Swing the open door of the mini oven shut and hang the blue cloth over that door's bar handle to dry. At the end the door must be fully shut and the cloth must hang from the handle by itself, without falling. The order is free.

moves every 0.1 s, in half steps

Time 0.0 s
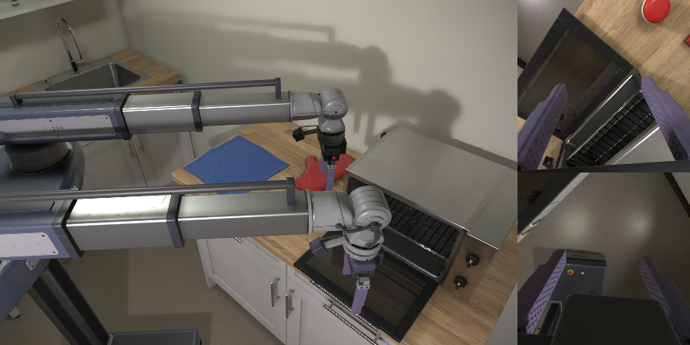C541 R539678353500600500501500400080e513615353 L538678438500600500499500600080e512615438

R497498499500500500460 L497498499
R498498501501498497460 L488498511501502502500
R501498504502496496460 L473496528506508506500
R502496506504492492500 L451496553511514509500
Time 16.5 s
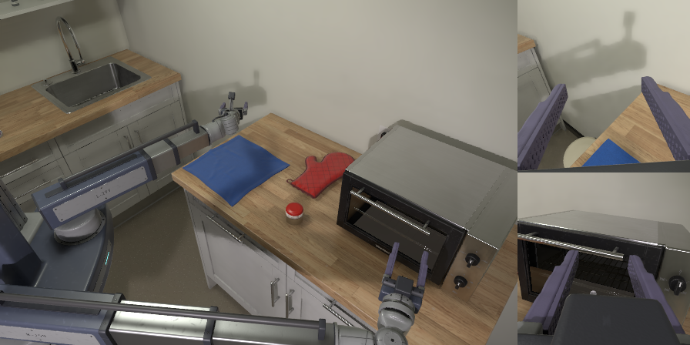C541 R579681381544497590590500456053e527683329 L466698586503524597600500497080e444683510

L499510498493500500500
L497528499486500500500
L497548499476498500500
L497562499468498500500
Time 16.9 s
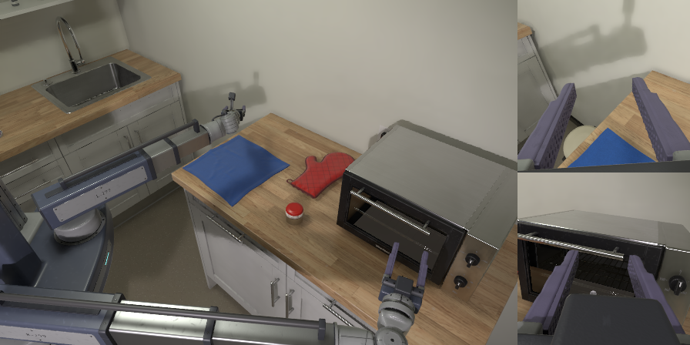C541 R579681381544497590590500456053e527683329 L466704586503533594600500497058e445683512

L499568498464500500500
L498568497462500501500
L496566498462500501500
L497562499464500500500
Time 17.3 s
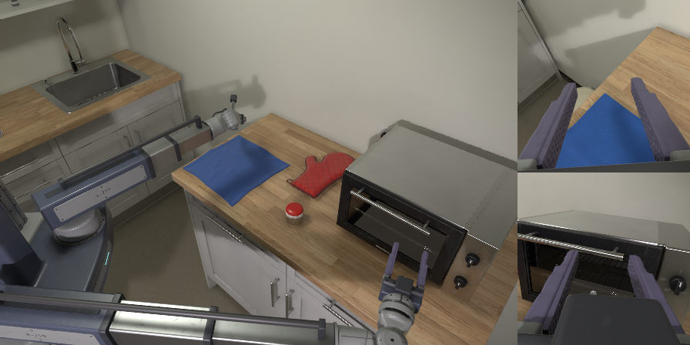C541 R579681382544497590590500456053e527683329 L466719586502557582600500498058e446683518

L499558498463500499500
L498556497461498500500
L498552497462498501500
L499548498464500500500
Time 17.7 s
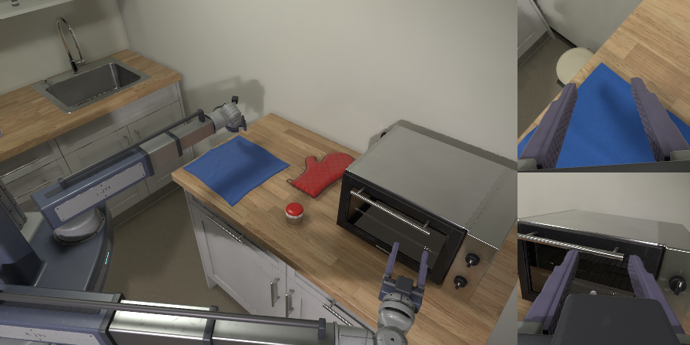C541 R579681382544497590590500456053e527683329 L466731586501577564600500499058e447683528

L499544498464500500500
L499540498464500500500
L497534499464500500500
L498530497463498499500
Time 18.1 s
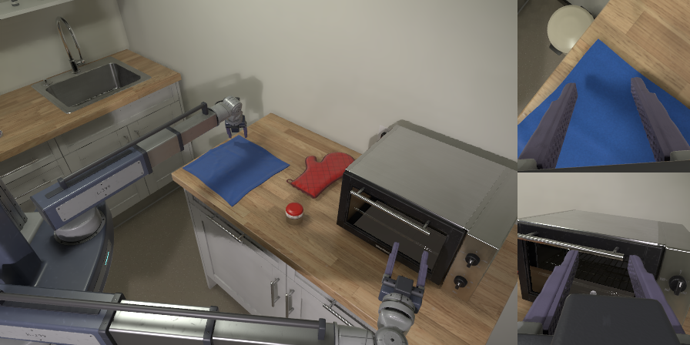C541 R579681382544497590590500456053e527683329 L466740586500591542600501498058e448683541

L498524497463498499500
L499518498464500500500
L497514499464500500500
L497510499466500499500
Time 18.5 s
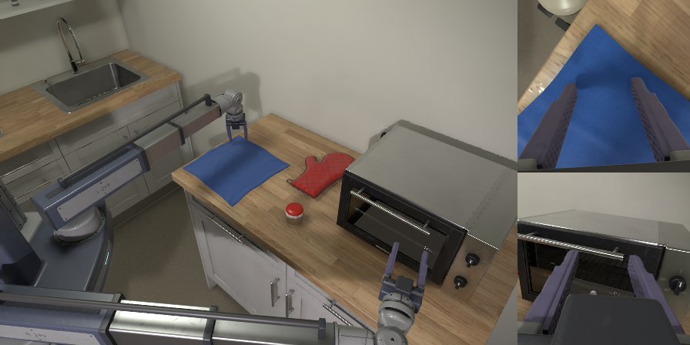C541 R579681382544497590590500456053e527683329 L465745586500599516600500499058e449683556

L496504498471498500500
L498500497478498500500
L499498498487500499500
hold
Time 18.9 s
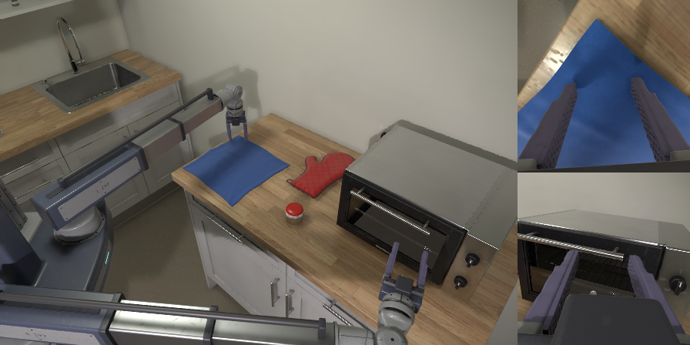C541 R579681382544497590590500456053e527683329 L465746586500600500600500499058e450683566

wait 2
L499498498
hold
R499500498 L499500498
R499502498 L499502498
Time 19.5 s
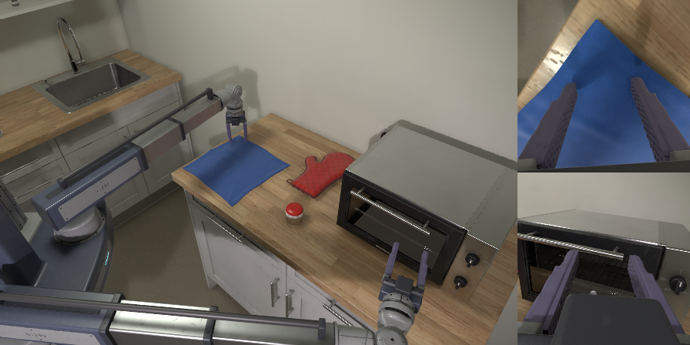C541 R579682382544497590590500456053e527683329 L465746586500600500600500499058e450683566

R499504498 L499504498
R499504498 L499504498
R499506498 L499506498
R499506498 L499506498
